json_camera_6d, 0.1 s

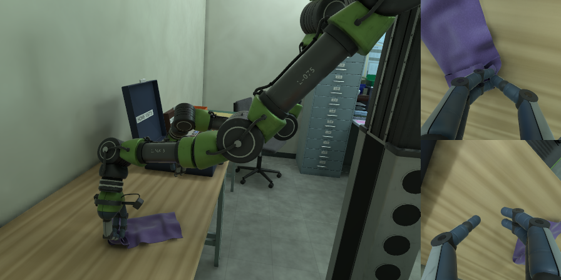R -133 114 1012, -4 95 32, 53 30 -79, 35, tips 0 -27 145, 12 26 147, -12 26 147. L -264 266 743, -2 89 46, -12 45 -88, 0, tips 0 8 144, 12 -2 146, -12 0 145. Base. Camera 1356, 5 -95 -31
{"right": {"position": [-0.133, 0.114, 1.012], "rotation": [0.846, -0.139, 0.514, 0.531, 0.296, -0.794], "gripper": 0.035, "thumb": [0.000, -0.027, 0.145], "index": [0.012, 0.026, 0.147], "middle": [-0.012, 0.026, 0.147]}, "left": {"position": [-0.264, 0.266, 0.743], "rotation": [0.992, 0.073, -0.100, -0.122, 0.450, -0.885], "gripper": 0.000, "thumb": [0.000, 0.008, 0.144], "index": [0.012, -0.002, 0.146], "middle": [-0.012, 0.000, 0.145]}, "base": [0.000, 0.000, 0.000]}

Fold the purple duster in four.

{"right": {"position": [-0.134, 0.117, 1.009], "rotation": [0.860, -0.129, 0.494, 0.509, 0.295, -0.808], "gripper": 0.035, "thumb": [0.000, -0.028, 0.145], "index": [0.012, 0.026, 0.147], "middle": [-0.012, 0.026, 0.147]}, "left": {"position": [-0.260, 0.268, 0.737], "rotation": [0.997, 0.053, -0.052, -0.071, 0.469, -0.881], "gripper": 0.000, "thumb": [0.000, -0.019, 0.127], "index": [0.012, 0.022, 0.131], "middle": [-0.012, 0.019, 0.133]}, "base": [0.000, 0.000, 0.000]}
